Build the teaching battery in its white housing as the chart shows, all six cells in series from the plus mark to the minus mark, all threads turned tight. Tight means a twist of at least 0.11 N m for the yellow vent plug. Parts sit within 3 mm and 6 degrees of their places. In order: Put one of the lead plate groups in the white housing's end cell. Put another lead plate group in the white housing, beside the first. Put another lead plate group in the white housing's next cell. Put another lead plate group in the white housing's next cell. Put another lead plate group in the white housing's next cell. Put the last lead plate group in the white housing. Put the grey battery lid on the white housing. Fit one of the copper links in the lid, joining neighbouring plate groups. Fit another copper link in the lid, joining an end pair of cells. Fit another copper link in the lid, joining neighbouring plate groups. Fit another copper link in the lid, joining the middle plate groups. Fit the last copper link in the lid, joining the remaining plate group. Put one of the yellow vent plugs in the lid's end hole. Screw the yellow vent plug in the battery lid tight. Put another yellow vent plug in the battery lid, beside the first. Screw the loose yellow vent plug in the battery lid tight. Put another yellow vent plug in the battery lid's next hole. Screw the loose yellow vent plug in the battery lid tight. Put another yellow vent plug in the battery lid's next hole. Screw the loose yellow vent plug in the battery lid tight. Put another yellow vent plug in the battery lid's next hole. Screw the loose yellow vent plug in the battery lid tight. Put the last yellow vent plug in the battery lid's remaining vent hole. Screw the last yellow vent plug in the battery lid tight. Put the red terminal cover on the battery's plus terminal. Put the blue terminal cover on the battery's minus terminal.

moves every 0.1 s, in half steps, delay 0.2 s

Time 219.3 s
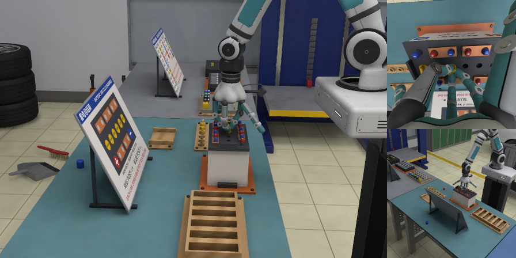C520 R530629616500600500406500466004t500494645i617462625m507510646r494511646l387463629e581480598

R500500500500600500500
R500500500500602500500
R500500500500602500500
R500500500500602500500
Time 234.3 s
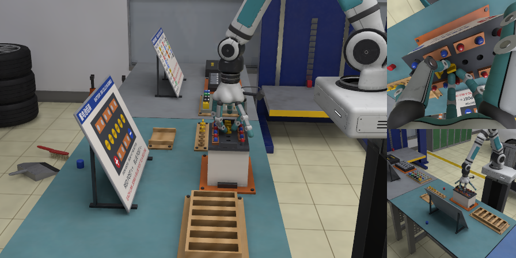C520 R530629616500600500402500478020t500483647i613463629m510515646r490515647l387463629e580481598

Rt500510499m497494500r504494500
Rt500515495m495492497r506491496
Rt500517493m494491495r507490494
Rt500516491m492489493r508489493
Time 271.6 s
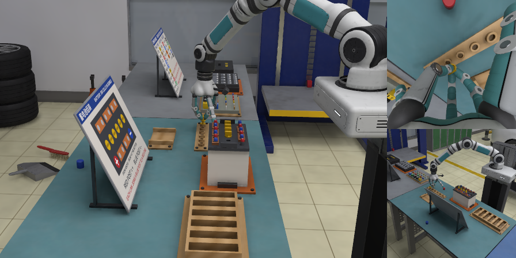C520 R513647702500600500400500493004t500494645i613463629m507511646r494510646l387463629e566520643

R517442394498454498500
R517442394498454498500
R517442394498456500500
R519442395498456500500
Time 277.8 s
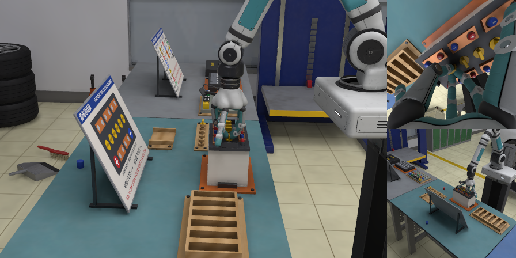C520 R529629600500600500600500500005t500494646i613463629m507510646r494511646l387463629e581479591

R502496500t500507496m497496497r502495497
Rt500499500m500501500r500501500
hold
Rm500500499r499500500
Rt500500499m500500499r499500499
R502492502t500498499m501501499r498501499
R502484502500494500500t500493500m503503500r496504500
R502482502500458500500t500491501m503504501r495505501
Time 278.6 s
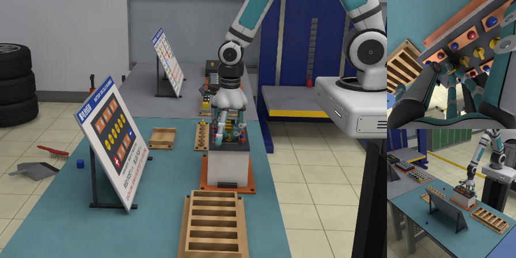C520 R529628599501600500600499500010t500491646i613463629m508512646r493513646l387463629e581479590

R502484500500418500500m502503501r497503501
R502490500500402500500m500500501r499500501
R502496502500400500500
R502498502498398500500r501498500
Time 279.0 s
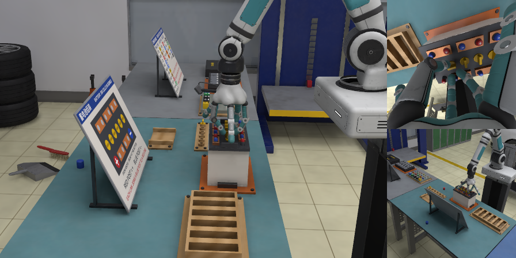C520 R529625599500600501588499548022t500482647i613463629m511515647r489517646l387463629e584478590

R502498502498398500500
R502498502500398500500
R502500500500398500500
R502500500500398500500
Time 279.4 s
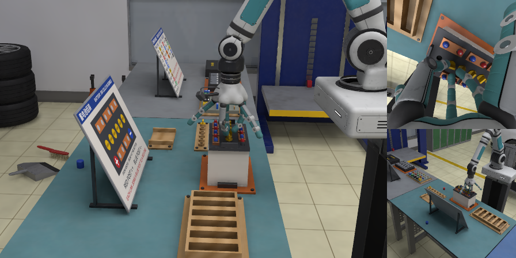C520 R529625600500600500529500596020t500482647i613463629m510514647r489515647l387463629e584478590

R502498502500398500500
R502498502500400500500
R502498502498400500500
R502498500498398500500
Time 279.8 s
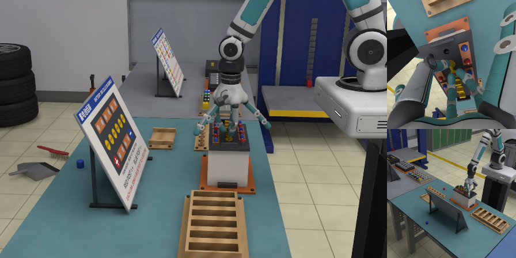C520 R529625600500600501454500589020t500482647i613463629m510514647r490515646l387463629e584478590

R502498500500398500500
R502500500500398500500
R502500502500398500500
R502498502500398500500
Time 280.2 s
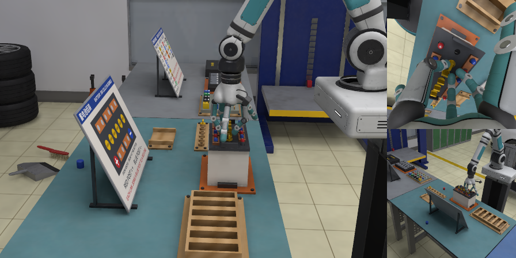C520 R529625599500600500405500531020t500482647i613463629m510514647r490515646l387463629e584478590

R502498500500398500500
R502498500500400500500
R502498502500400500500
R502498502500398500500
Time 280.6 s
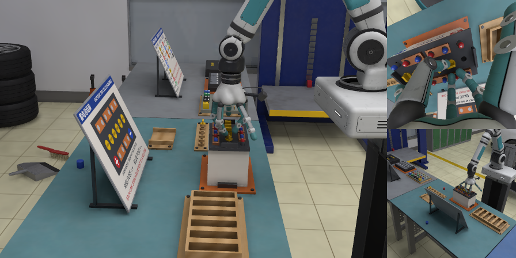C520 R529625599500600500410500456020t500482647i613463629m510514647r490515646l387463629e584478590

R502498502500398500500
R502500500500398500500
R502500500500398500500
R502498500500398500500
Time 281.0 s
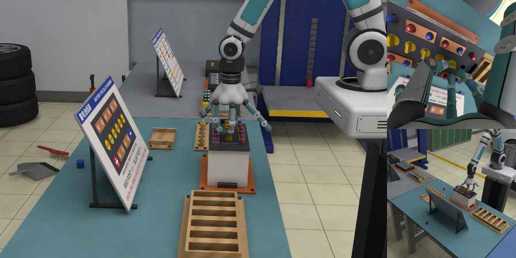C520 R529625599500600500466500406020t500482647i613463629m510514647r490515646l387463629e584478590

R502498502500398500500
R502498502500400500500
R502498502500400500500
R502500500500398500500
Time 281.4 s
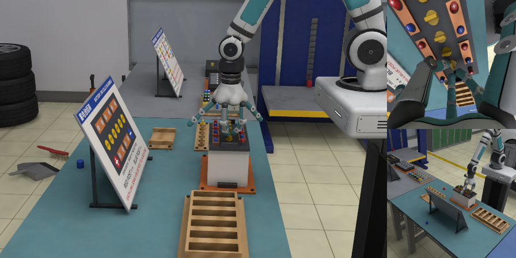C520 R529625599500600500542500409020t500482647i613463629m510514647r490515646l387463629e584478590

R502506500500398500500
R502510502498412500500
R502514502498450500500
R504516502500484500500
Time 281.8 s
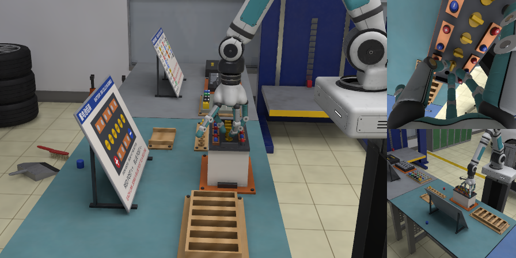C520 R529627599501600500592500460020t500482647i613463629m510514647r490515646l387463629e583478590

hold
hold
R502498500
hold
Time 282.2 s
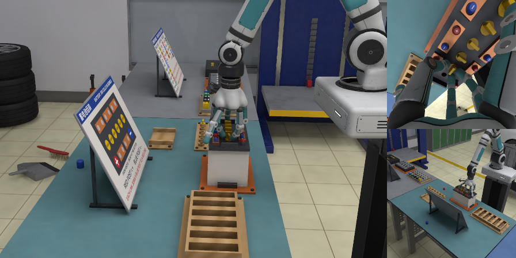C520 R529629599501600500594499467020t500482647i613463629m510514647r490515646l387463629e581479590

Rt500512498m496494499r504494500
Rt500514496m494491496r506492497
Rt500516494m493491495r506491495
Rt500517491m493490494r508489493
Rt500518491m493490493r507489493
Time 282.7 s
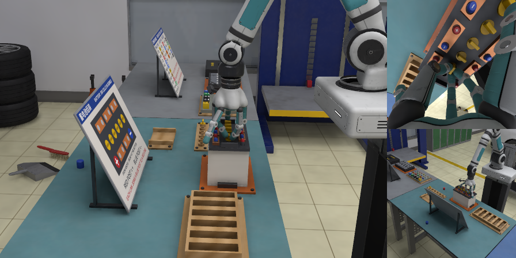C520 R529629599501600500594499467007t500491645i613463629m506509645r492513647l387463629e581479590

Rt500518489m493489492
Rt500519488
hold
hold
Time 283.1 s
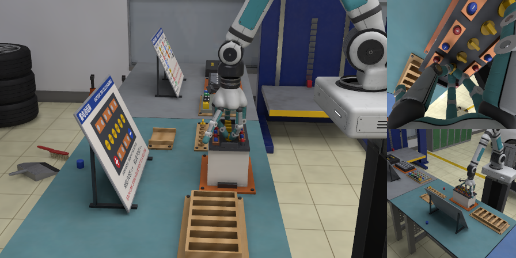C520 R529629599500600500594500467006t500494646i613463629m505509645r492513647l387463629e581479590

hold
R504500502500546500500
R502500502500590500500
R502500502500606500500
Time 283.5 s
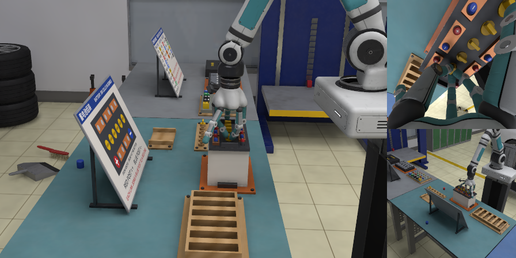C520 R529629599500600500589500455006t500494646i613463629m505509645r492513647l387463629e581479590

R504500502500608500500
R504500500500606500500
R504500500500602500500
R504500500500602500500
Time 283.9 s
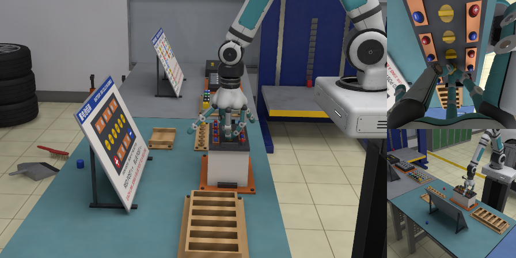C520 R529629600500600500529500404006t500494646i613463629m505509645r492513647l387463629e581479591

R504500500500602500500
R504500500500602500500
R502500498500602500500
R502500498500602500500
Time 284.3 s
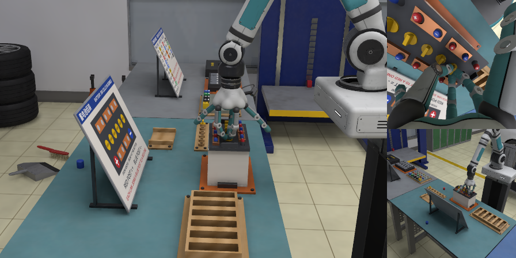C520 R529629600500600500454500411006t500494646i613463629m505509645r492513647l387463629e581479591

R502500498500600500500
R502500498500600502500
R500500498500602502500
R500500498500602500500
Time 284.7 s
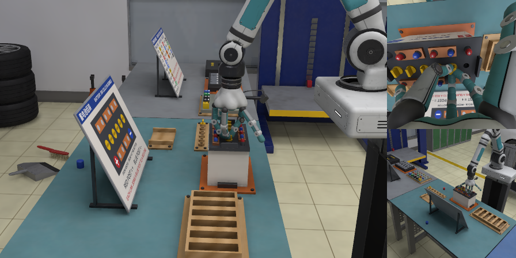C520 R530629600500600500405500468006t500494646i613463629m505509645r492513647l387463629e581479591

R498500500500602500500
R498500500500602500500
R498500500500602502500
R498500500500602502500
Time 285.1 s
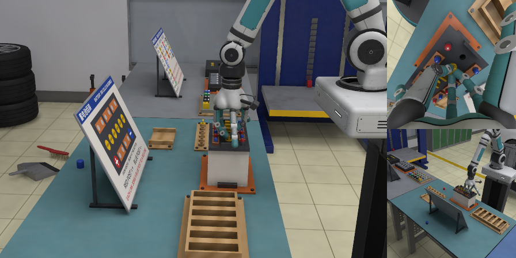C520 R530629599500600500410500544006t500494646i613463629m505510645r491513647l387463629e581479590

R498500500500602500500
R498500500500602500500
R500500502500600502500
R500500502500600502500
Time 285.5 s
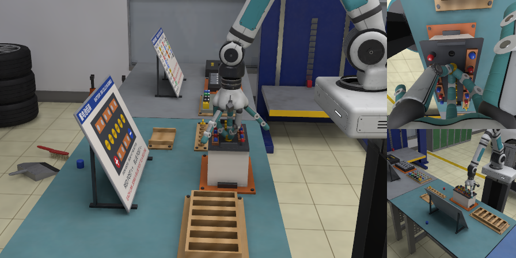C520 R529629599501600501466500594006t500494646i613463629m505510645r491513647l387463629e581479590

R500500502500602500500
R500500502500602500500
R500500504500602502500
R500500504500602502500
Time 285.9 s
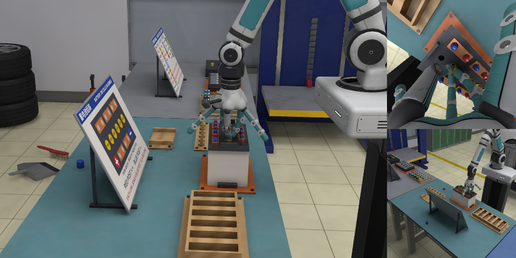C520 R529629599501600500541499591006t500494646i613463629m505510645r491513647l387463629e581479590

R502500504500602500500
R502500502500604500500
R502500502500604500500
R504500502500582500500
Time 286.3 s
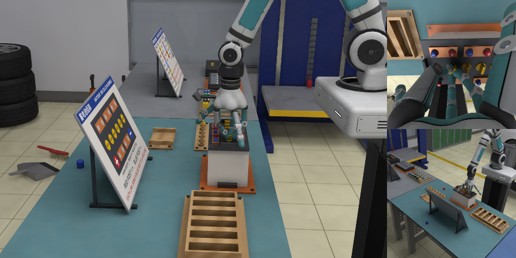C520 R529629599500600500593500536006t500494646i613463629m505510645r491513647l387463629e580480590

R504500502500540500500
hold
hold
R504498502t500516490m494489493r506490494
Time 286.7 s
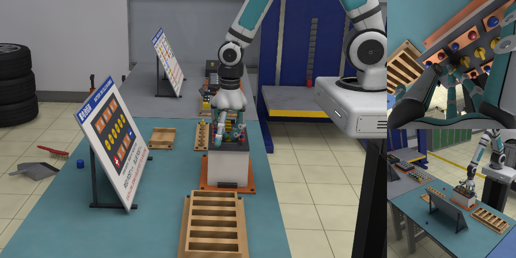C520 R529629599500600500600500499006t500494646i613463629m505510645r491513647l387463629e580480590

Rt500508496m497495497r503495498
Rt500500499m501500500r501500500
Rt500500499r500501500
Rt500500499m501500499
R502498502t500500499m501501499r499501499
R502490502t500499500m501502500r499502500
R502484502500494500500t500494500m504505501r497504500
R502482500500456500500t500490500r497502500
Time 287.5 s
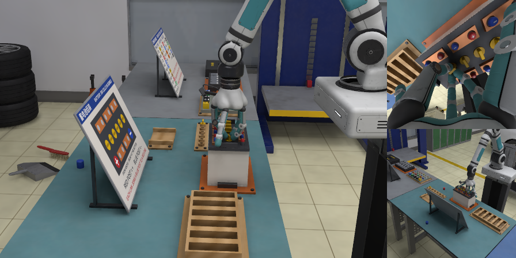C520 R529629599500600500600500500011t500491646i613463629m507511645r490515647l387463629e581479590

R502486500500416500500t500492500m503502501r499500499
R502492502500400500500t500496500
R502496502500398500500r501498499
R502498502500396500500r501498500
